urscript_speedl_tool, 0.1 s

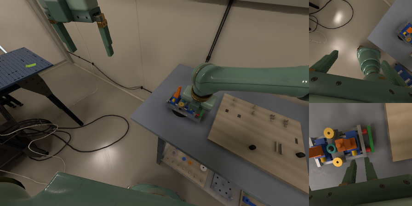R 176 410 289, 11 98 17, 83 0 -55, 21. L -186 156 324, 0 100 0, 98 0 -19, 110. Base. Camera 514, 0 78 62, 100 0 0

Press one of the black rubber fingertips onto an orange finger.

speedl(in_tool([-0.054, 0.200, -0.055, -0.02, -0.13, 0.00]), a=5) # right
rq_move(171) # right
speedl(in_tool([0.000, 0.000, 0.000, 0.00, 0.00, 0.00]), a=5) # left
rq_move(0) # left
set_base([0.000, 0.000, 0.00])
